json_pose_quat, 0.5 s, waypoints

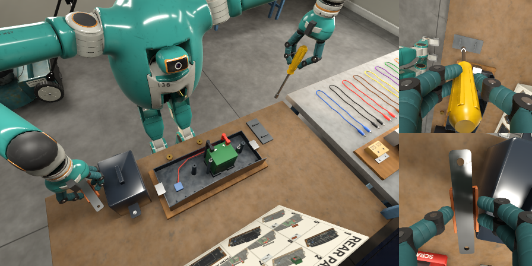R 413 -392 167, -1 1 -100, -27 96 1, 28, tips 0 -23 145, 12 21 146, -12 22 146. L 391 318 364, 0 0 -100, 99 16 0, 13, tips 0 16 145, 12 -12 145, -12 -16 146. Base. Camera 704 -227 742, -46 31 -83, 47 88 6
{"right": {"position": [0.413, -0.392, 0.167], "rotation": [0.002, 0.139, -0.990, -0.006], "gripper": 0.028, "thumb": [0.000, -0.023, 0.145], "index": [0.012, 0.021, 0.146], "middle": [-0.012, 0.022, 0.146]}, "left": {"position": [0.391, 0.318, 0.364], "rotation": [0.000, -0.646, -0.763, 0.001], "gripper": 0.013, "thumb": [0.000, 0.016, 0.145], "index": [0.012, -0.012, 0.145], "middle": [-0.012, -0.016, 0.146]}, "base": [0.000, 0.000, 0.000]}

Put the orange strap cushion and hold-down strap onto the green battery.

{"right": {"position": [0.436, -0.195, 0.200], "rotation": [0.004, 0.421, -0.907, -0.008], "gripper": 0.013, "thumb": [0.000, -0.013, 0.141], "index": [0.012, 0.014, 0.144], "middle": [-0.012, 0.015, 0.145]}, "left": {"gripper": 0.000, "thumb": [0.000, -0.004, 0.136], "index": [0.012, -0.001, 0.140], "middle": [-0.012, 0.004, 0.137]}}
